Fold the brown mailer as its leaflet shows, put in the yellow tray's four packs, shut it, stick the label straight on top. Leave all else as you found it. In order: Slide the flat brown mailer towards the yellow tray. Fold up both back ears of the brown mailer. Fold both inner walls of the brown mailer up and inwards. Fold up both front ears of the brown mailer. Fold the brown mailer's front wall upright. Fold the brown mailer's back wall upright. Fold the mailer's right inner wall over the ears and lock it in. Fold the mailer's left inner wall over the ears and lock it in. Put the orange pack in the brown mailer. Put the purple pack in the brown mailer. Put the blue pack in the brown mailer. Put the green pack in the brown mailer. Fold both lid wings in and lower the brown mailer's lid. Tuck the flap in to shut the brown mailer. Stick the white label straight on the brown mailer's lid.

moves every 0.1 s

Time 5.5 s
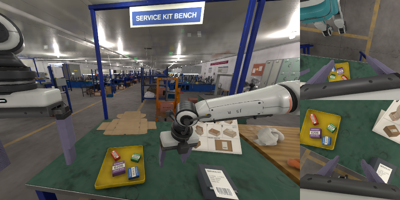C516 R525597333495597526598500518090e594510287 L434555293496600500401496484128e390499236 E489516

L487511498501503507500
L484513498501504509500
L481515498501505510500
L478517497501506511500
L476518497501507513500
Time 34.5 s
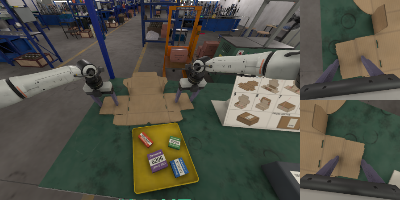C546 R555619360495599515599503511091e592524291 L436619351502599516600497502091e391543281 E500546

R496495500517499503500e530493483 L504495500517500500500
R494491499516499503500e526495484 L505492500516500500500
R492485499510499502500e516495489 L507486500510501499500
R489482499504499502500e505492495 L510482501
R486480499 L513480501
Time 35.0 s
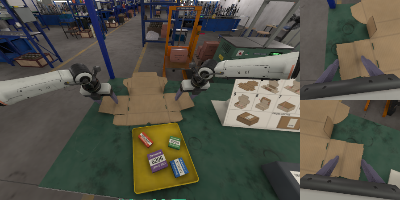C546 R554612360494594534599502512091e603520284 L438612351501594534600498503091e384542275 E500546

R483480499 L516480501
R480481499 L520481501
R478483498 L522483502e510490510
R476486498 L523486502
R475490498 L524490502
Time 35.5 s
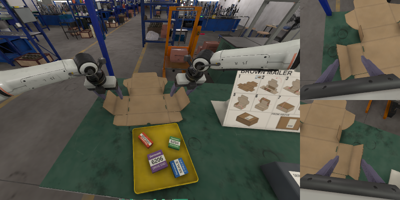C546 R544603359493594534599503512090e599516285 L447603352502594534600498502090e389538280 E500546

R476494498 L524493502
R478496498 L522495502
R486498499 L514498501
hold
hold
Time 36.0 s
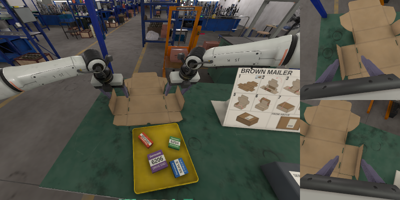C546 R537601359493594534599503513090e594514287 L455601353502594534600497502090e394537284 E500546

hold
R495503500499499508500 L504503500501501492500
R491504499498498516500 L507504500501501484500
R490503498498497518500 L510503500500503481500
R488501497498495518500 L513501499501506482500
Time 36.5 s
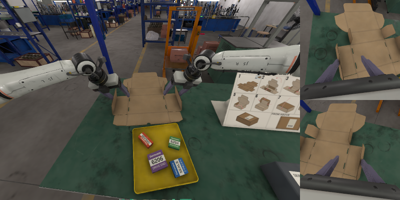C546 R533602358472591531596524516090e601520285 L458602352524591535597475498090e388541279 E500546

R487501497498494518500 L513500499501506482500
R488502497498494517500 L513501499501506483500
R489505498499496511500 L512505500501504490500
R489508499 L512508501
R489510499 L511510501500500499500
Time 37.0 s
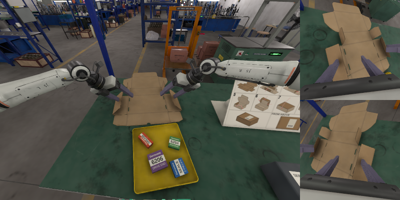C546 R527604357453584527588543522090e606529283 L465604352543584534590458491090e384546274 E500546

R490512500 L510511501
R491513500 L508513501
R494513500 L507514501
R495513499 L504513500
R496512499 L503511500
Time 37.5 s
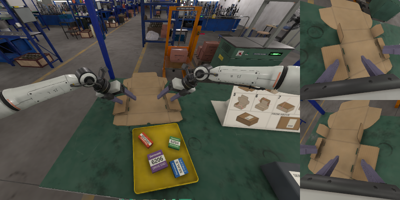C546 R523611357453584527588542522090e603532285 L468611352543584534590458491090e386549276 E500546

R498508500 L502509500
R500501500 L500502500
R507484501 L493484499
R516468502500501499500 L484468499500499501500
R530471503501503493500 L470471499499497507500e490480494
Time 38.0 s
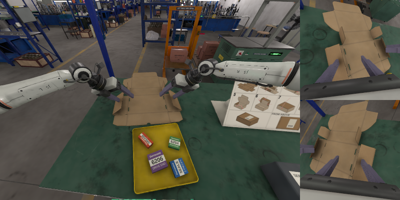C546 R526605357453584527588542522090e606530284 L465605352542584534591459492090e384547274 E500546

R537486504500504487514e502477494 L464485499498496513514e495480497
R526507503495504487500 L474507499493496512500
R511523502490503489500 L489524500488497509500
R503534502486502489500 L497534502485498509500
R499534502486500488500 L501534503484500509500
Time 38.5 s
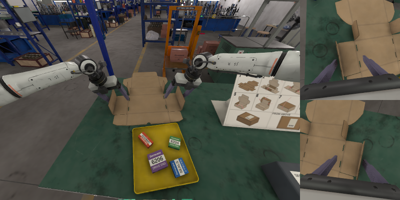C546 R537611358477596515597521512104e597525288 L454612352520596518598479503104e390543280 E500546

R497527501487499488500 L503527501485501510500
R497518501488499489500 L503518500487501509500
R497511500491499491500 L503510500490501507500
R496506499494499494500 L503505501493501505500
R495502499497499497500 L506503500496501502500
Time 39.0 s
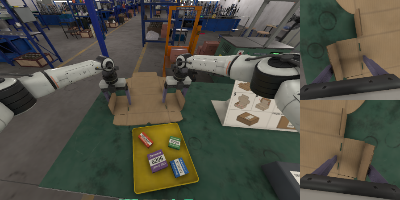C546 R536619358494600496599507511104e576532297 L455619352507600497600493504104e408544292 E500546

R493502500 L508502501
R493501500 L509501501
R493501500500500501500 L507501501
R493500500 L507500501
R494499500501500502500 L506500500502501498500
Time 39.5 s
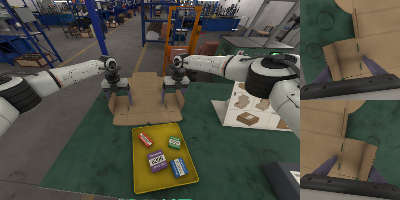C546 R534619358495600496599505511105e573533297 L456619352505600496600495504105e411544293 E500546

R494499500507499503500 L506499500508501499500
R494498500513499503500 L506498500514501499500
R494496499516499503500 L507497500516501499500
R494495499516499503500 L507496500516501499500
R494494499517499504500 L507493500517501499500
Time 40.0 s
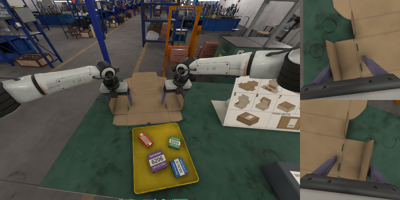C546 R534618358494598521599503512105e585525294 L457618352502598522600497503105e401543288 E500546

R492491499517499504500 L507490500517501498500
R489484498510499504500e513491493 L510484500511502498500
R487478498503498504500e509495495 L512478500504502497500
R484474498500497506500 L517473500501503494500
R479472497500497508500 L521472500501503492500
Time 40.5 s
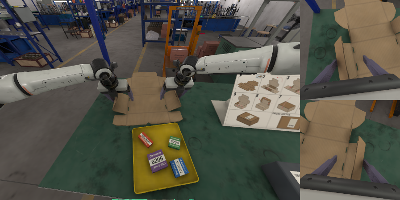C546 R530607358489594533599507514105e591519290 L461607353506594534600493501105e396540285 E500546

R476474497500497508500 L525474500501504492500
R475478497499496508500 L526478500501504492500e502492502
R477483497499497507500 L523483501501503493500
R484489498500498506500 L515490500500502494500
R507498499 L492499498
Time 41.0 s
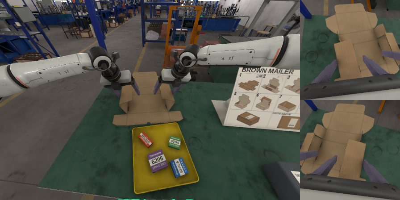C546 R521598356477592532597518518104e592517289 L470598352518592534598482496104e397536286 E500546

R532507500 L469507495
R543508497 L459507491
R541505494 L461505488
R524502495 L476503492
R507501499 L492501497
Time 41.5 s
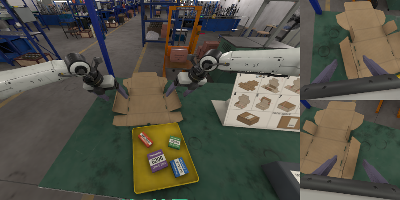C546 R538601355476592532596519519104e605520282 L453601348519592535598481496104e384538275 E500546

hold
hold
R503502481495501497486e500492498 L500502482495499503486
R506506462490503494500e500488497 L501506463490497505500
R505509457489503493500e498490499 L503510457488497505500
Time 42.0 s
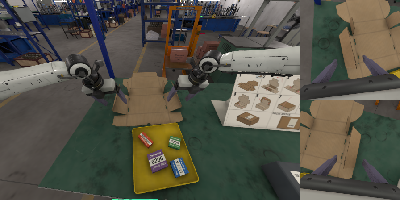C546 R540603344483596524598514514104e606517281 L454603338513596526599486500104e384538275 E500546

R501515460488503492500 L505515460487497505500
R494525469487503492500 L510524470486497506500
R489530479488503493500 L514530481487497506500
R493520490493502496500 L509520491492498503500
R498506497
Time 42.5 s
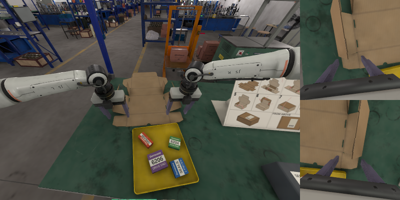C546 R537614332494600506600505508090e597519286 L458614326504600507600495507090e391541281 E500546

L500499499
hold
hold
hold
hold
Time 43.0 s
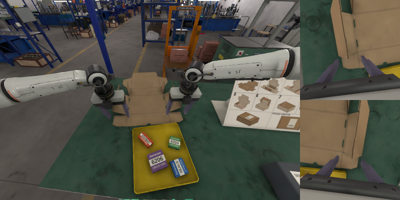C546 R537614332494600507600505508090e598519287 L458614326505600507600495507090e391541281 E500546

R498507498 L502507498
R497513496 L503513496
R498513496 L503513497
R499509499 L502509499
R499507500 L501507500
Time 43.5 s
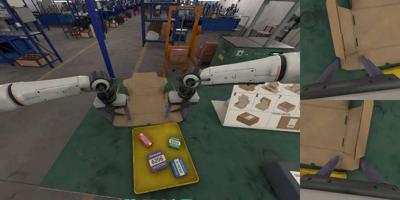C546 R536619331494600507600505508090e597521288 L459619325505600507600495507090e392543282 E500546

R499505500 L500506500
R499505500
hold
R499505500
hold
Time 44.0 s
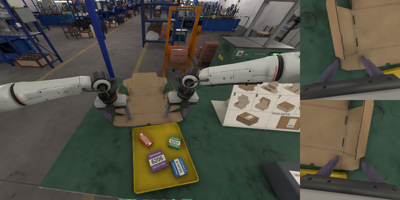C546 R536619331496600507600504508090e596521289 L459619325503600507600496507090e392543283 E500546

L501505500
R497503500 L503503500
R495501500 L505501500
R492500500 L507501500
R493500499 L507501500
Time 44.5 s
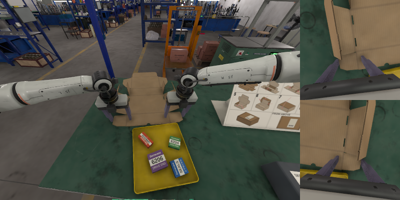C546 R535619331496600507600504508091e595521289 L460619325503600507600496507091e393543283 E500546

R496500499 L505500500
R496499499 L505499500
R496495499 L504495500
R496491499 L505491501
R495486500 L506486501
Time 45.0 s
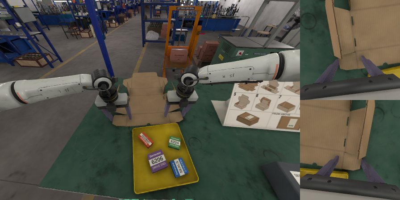C546 R535617331496600507600504508091e595520288 L461617325503600507600496507091e393542283 E500546

R493482500 L507482501e503489503
R490480499 L510480501
R487479499e494489500 L513479501
R483480499e491488501 L517480501
R481482498 L519482501
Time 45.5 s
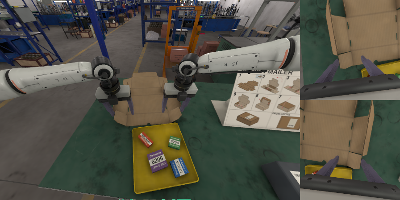C546 R529606330496600507600504508091e593514288 L466606325503600507600496507091e396537286 E500546

R478485498 L522485501
R477489498499500503500 L524488501500500497500
R476491498499499506500 L525491502500500494500
R477495498500499509489 L523495502501500491489
R484504499500500510500 L516504501501501490500
